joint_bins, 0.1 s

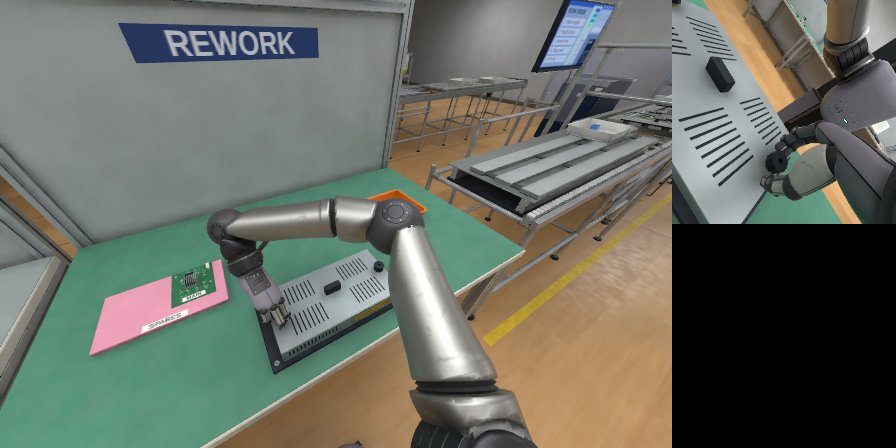R joints 110 24 71 88 -43 -106 -131, 403 -46 866, 0 1 -100, -98 -21 0, 33, tips 13 16 104, 20 62 105, 6 62 105, -9 34 55. Torso joints 622. Base. Camera 127 -41 1306, 68 -36 -63, -47 -88 0

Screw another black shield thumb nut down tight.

125 129 131 129 125 126 129 105 128 128 128 128 128 128 128 128 128 128 128 128 129 128 128 128
